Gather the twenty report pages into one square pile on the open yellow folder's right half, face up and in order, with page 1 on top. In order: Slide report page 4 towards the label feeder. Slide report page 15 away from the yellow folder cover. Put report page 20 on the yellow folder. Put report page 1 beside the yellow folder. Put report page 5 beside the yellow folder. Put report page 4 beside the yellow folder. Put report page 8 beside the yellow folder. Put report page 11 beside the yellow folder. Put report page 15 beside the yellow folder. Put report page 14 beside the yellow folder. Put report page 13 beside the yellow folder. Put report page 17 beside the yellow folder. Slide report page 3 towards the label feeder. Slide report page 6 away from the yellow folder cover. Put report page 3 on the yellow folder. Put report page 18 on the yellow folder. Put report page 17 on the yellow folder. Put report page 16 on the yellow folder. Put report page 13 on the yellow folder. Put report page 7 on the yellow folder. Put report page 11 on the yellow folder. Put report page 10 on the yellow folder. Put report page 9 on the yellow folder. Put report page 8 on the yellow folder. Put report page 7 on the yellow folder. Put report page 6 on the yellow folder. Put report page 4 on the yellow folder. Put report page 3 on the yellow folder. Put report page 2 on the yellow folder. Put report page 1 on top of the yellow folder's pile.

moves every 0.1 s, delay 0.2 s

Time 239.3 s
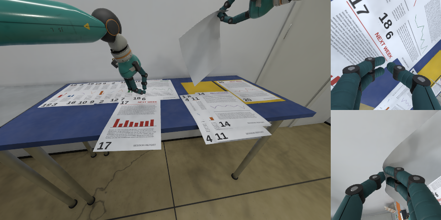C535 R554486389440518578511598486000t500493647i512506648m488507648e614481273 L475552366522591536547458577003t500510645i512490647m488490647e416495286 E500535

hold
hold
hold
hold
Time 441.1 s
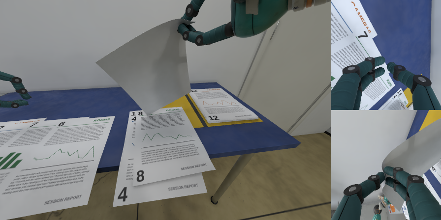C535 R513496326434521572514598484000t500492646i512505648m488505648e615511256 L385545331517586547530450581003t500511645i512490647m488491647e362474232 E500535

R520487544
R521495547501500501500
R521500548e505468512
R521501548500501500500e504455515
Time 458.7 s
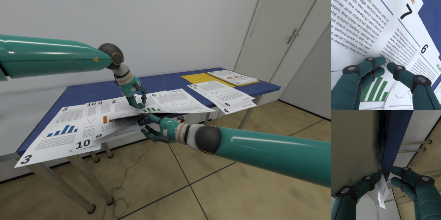C535 R479573329418526550523596486018t500482645i512517647m488517646e585532258 L472570366522591536548458577003t500511645i512491646m488491646e419504283 E500535

R491501494
Li500496502
R499500500 Lm500498501
hold
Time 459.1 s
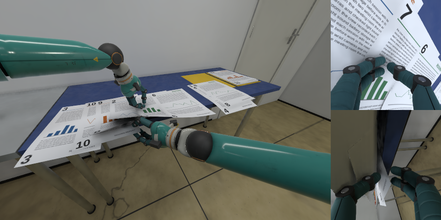C535 R474574326418526550522597487018t500482645i512517647m488517646e581534256 L472570366522591536548458577003t500511645i512491646m488491646e419504283 E500535

Rt500502500i500498500m500499500
Rt500505500i500495500m500495500 L498497499m500498501
Ri500495500 L494490497
Rt500505500i500495500m500495500 L482486491i500497501m500500501
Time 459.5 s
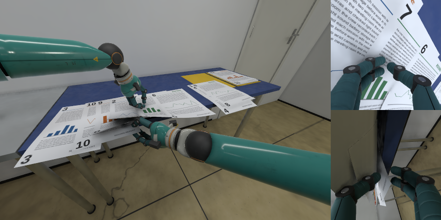C535 R473574325418526550522597487018t500482645i512517647m488517646e581535256 L472570366522591536548458577003t500511645i512491647m488490646e419504283 E500535

Rt500505500i500495500m500495500 L468486483500498499500i500501499m500501499
Rt500505500i500495500m500495500 L458489479500497500500i500502498
Rt500505500i500495500m500495500 L456491478500497500500m500501499
Rt500505500i500495500m500495500 L458493479500497500500
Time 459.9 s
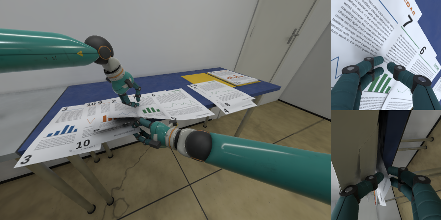C535 R473573326418526550522597487006t500488645i512511647m488511647e581534256 L464565361522591536547458578005t500511645i512488648m488489647e409503279 E500535

Rt500505500i500494500m500495500 L458496479499497500500i500501500
Rt500506500i500494500m500494500 L458499478499496499500
Rt500505499i500494499m500493499 L458502478500496499500
Rt500506498i500495498m500495498 L457506479500497500500
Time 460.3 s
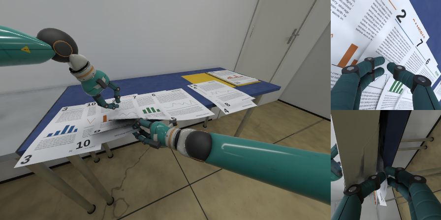C535 R473573325418526550522597487000t500492646i512506647m488507647e581534256 L445562352520591538543458580003t500511645i512490646m488490646e391500269 E500535

Rt500508496i500494497m500494497 L458508479499497500500
L458511479499497500500
Rt500508497 L458512479500497500500
L469514484
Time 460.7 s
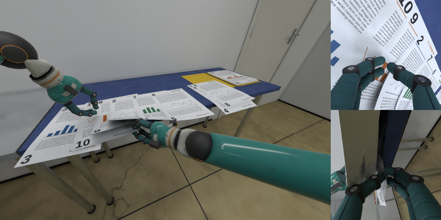C535 R473573325418526550522597487000t500492647i512505648m488506648e581535256 L426564342518591538538458582003t500511645i512491646m488490646e378497256 E500535

L483515492500499500500
L484511495500498500500
L477505493500497500500
L470502491500497500500i500499501
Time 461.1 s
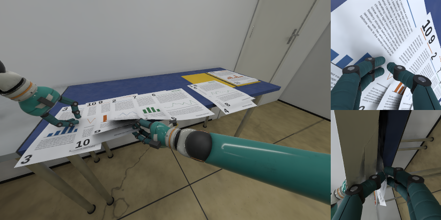C535 R473573326418526550522597487000t500492647i512505648m488506648e581535256 L412570335517591539536458583003t500511645i512491646m488490646e373496247 E500535

L468502490499497500500i500498501
L468502491499496500500i500497501m500498501
L469502491500496500500
L468502491500497501500i500496502m500497502
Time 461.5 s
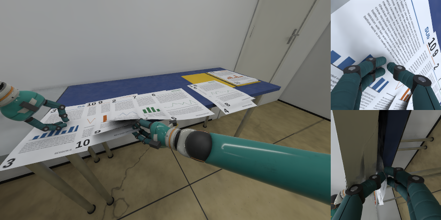C535 R473574326418526550522597487000t500492647i512505648m488507648e581535256 L401570332515590540532457585001t500511645i512493646m488492646e369493242 E500535

L468502491500497501500i500496502
L481497495500498500500i500495502
L498491500499499500500i500495502m500496502
L519488509499501500500i500498501m500498501
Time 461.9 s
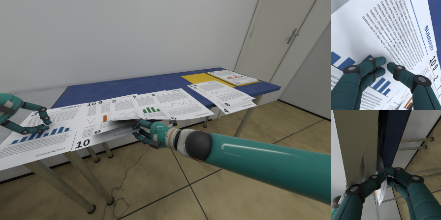C535 R473574325418526550522597487000t500492647i512505648m488507648e581535256 L387570328513590541528457586001t500511645i512492646m488492646e366489237 E500535

L537488516500503500500i500501499m500501499
L546491519500504500500i500502499
L546491520500504500500
L546492521500504500500
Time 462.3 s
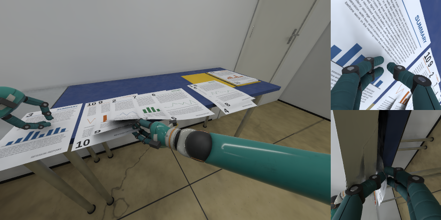C535 R473573326418526550522597487000t500492647i512505648m488507648e581535256 L394566331514591540529458586005t500511645i512488647m488489648e367489240 E500535

L547494520500504500500
L547495520500504500500
L546497520500504500500
L546499520500504500500
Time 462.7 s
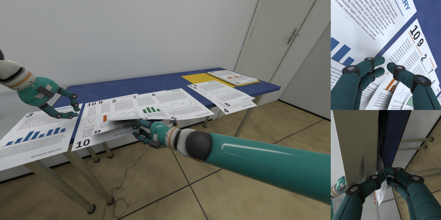C535 R473573325418526550522597487000t500492647i512505648m488507648e581535256 L415563340516591539534458584003t500511645i512490647m488491646e374494251 E500535

L547500521500504500500
L547502521500505500500
L546504520501505500500
L546506520501504500500
